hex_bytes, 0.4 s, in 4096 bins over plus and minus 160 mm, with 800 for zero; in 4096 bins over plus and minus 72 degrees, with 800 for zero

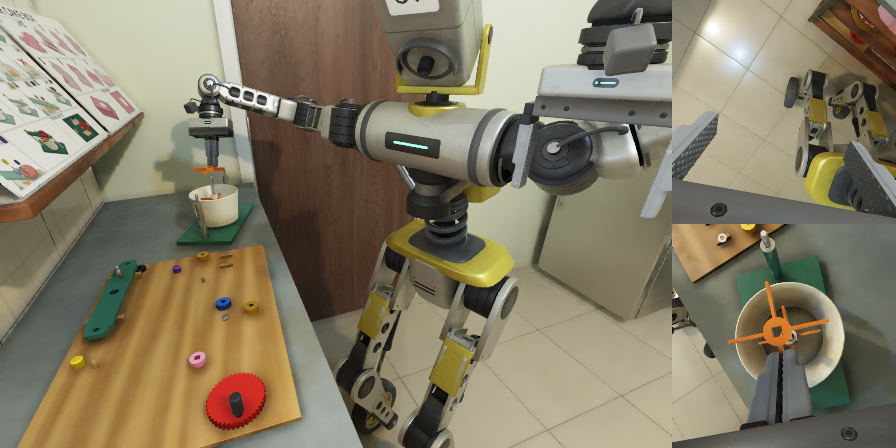R -361 254 939, -1 92 -38, -100 0 2, 2. L 257 132 339, 0 100 0, -67 0 74, 110. Base. Camera 441, -1 44 90, 100 3 0

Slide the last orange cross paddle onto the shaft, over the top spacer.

7B5819845800800800FFF800800800800800800000800800800
